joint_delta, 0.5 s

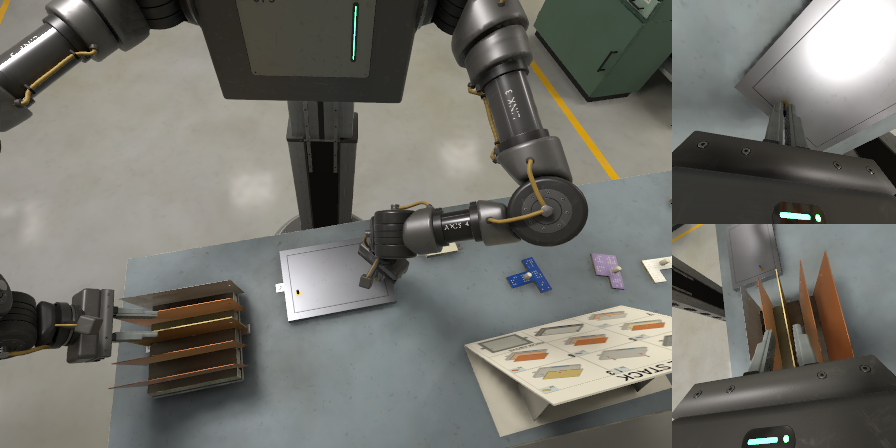R joints 82 42 -101 70 -67 39 21, 535 -288 1032, -23 58 -78, 97 21 -13, 26. L joints 70 20 -119 111 -62 -30 135, 351 161 867, 0 1 -100, -68 -73 -1, 5. Torso joints 905. Base. Camera 711 63 1717, -51 -1 -86, -3 100 0

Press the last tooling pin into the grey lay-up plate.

R496497499496503499499500 L495501499493507498491495 B500500500
